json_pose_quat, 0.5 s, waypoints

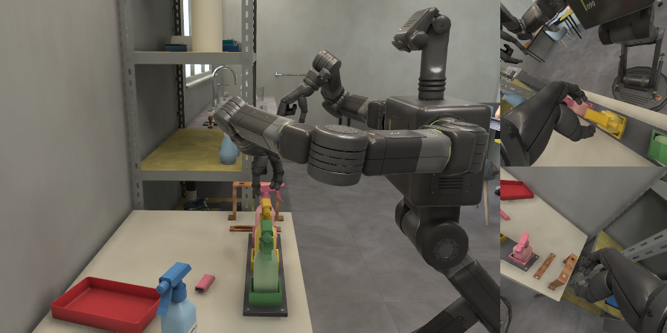R 340 -261 340, 0 1 -100, 100 0 0, 27, tips 15 26 125, 24 68 125, 7 68 125, -10 40 66, -22 39 59. L 427 82 233, -1 0 -100, 63 78 0, 53, tips 15 -13 124, 24 -80 125, 7 -81 125, -10 -40 66, -21 -39 59. Base. Camera 438 1097 564, 3 -96 -26, -100 -3 0
{"right": {"position": [0.340, -0.261, 0.340], "rotation": [0.002, -0.708, -0.706, -0.002], "gripper": 0.027, "thumb": [0.015, 0.026, 0.125], "index": [0.024, 0.068, 0.125], "middle": [0.007, 0.068, 0.125], "ring": [-0.010, 0.040, 0.066], "little": [-0.022, 0.039, 0.059]}, "left": {"position": [0.427, 0.082, 0.233], "rotation": [0.003, -0.335, -0.942, 0.001], "gripper": 0.053, "thumb": [0.015, -0.013, 0.124], "index": [0.024, -0.080, 0.125], "middle": [0.007, -0.081, 0.125], "ring": [-0.010, -0.040, 0.066], "little": [-0.021, -0.039, 0.059]}, "base": [0.000, 0.000, 0.000]}

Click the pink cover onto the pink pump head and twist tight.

{"right": {"position": [0.342, -0.261, 0.340], "index": [0.023, 0.068, 0.126], "middle": [0.006, 0.068, 0.125], "little": [-0.021, 0.039, 0.059]}, "left": {"position": [0.429, 0.083, 0.233], "rotation": [0.003, -0.335, -0.942, 0.002], "gripper": 0.052, "index": [0.024, -0.081, 0.125], "middle": [0.006, -0.080, 0.125], "little": [-0.021, -0.040, 0.059]}, "base": [0.115, 0.001, 0.002]}
